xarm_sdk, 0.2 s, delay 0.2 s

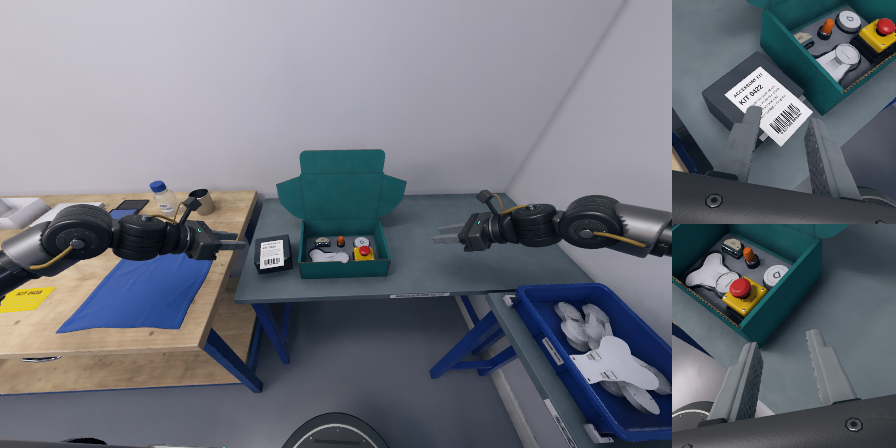R 579 -277 1065, 46 61 -64, 79 -61 -1, 36. L 531 294 1067, 56 -52 -64, -68 -73 -1, 35. Base. Camera 124 3 1524, 73 3 -68, 4 -100 0
right.set_servo_cartesian([578.9, -277.4, 1065.2, -179.5, -50.0, 52.2])
right.set_gripper_position(278)
left.set_servo_cartesian([531.3, 293.9, 1066.7, -179.4, -50.0, -43.7])
left.set_gripper_position(272)
base.move(0.0, 0.0, 0.0)

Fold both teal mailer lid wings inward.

right.set_servo_cartesian([584.5, -277.3, 1061.8, -179.1, -49.8, 51.9])
left.set_servo_cartesian([536.9, 293.9, 1063.5, -179.8, -49.7, -43.4])
base.move(-3.3, 0.0, 0.0)
